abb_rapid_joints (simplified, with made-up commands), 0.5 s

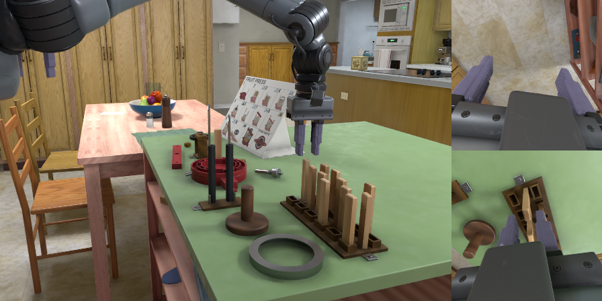R joints 117 29 110 87 57 26 131, 287 -707 139, 0 0 -100, 33 -94 0, 27. L joints 156 7 -138 120 -29 42 -162, 387 63 298, 0 0 -100, 0 -100 0, 94. Torso joints 563. Base. Camera -613 -698 380, 94 19 -27, 20 -98 0
T_ROB_R: MoveAbsJ [117.3,29.5,110.0,86.9,56.9,25.6,130.9], v10, fine, tool0;
T_ROB_R: g_MoveTo 27.4;
T_ROB_L: MoveAbsJ [156.2,7.1,-137.7,120.1,-28.8,42.5,-162.0], v10, fine, tool0;
T_ROB_L: g_MoveTo 94.0;
Set_torso [562.7];
Set_base [0.0,0.0,0.0];

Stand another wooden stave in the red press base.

T_ROB_R: MoveAbsJ [113.5,31.3,114.0,85.7,54.7,22.7,130.7], v80, fine, tool0;
Set_base [0.1,0.1,0.0];
